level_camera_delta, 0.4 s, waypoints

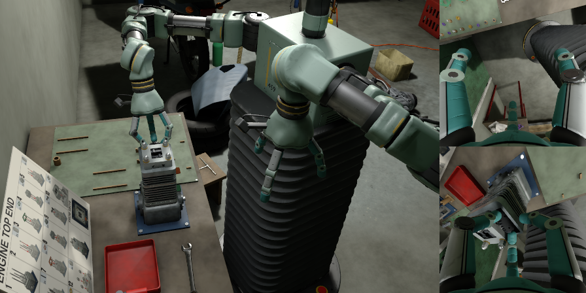R -162 754 939, 15 95 -29, 75 8 66, 38, tips 0 -31 146, 19 11 144, -25 13 146. L 145 585 640, 0 100 0, -51 0 86, 142, tips 0 82 147, 71 -41 147, -71 -41 147. Base. Camera 971, 2 63 77, 100 -3 0

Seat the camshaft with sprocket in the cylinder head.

R500499500500499501508t500495500i505503500m496502500 L500500500 B500500500
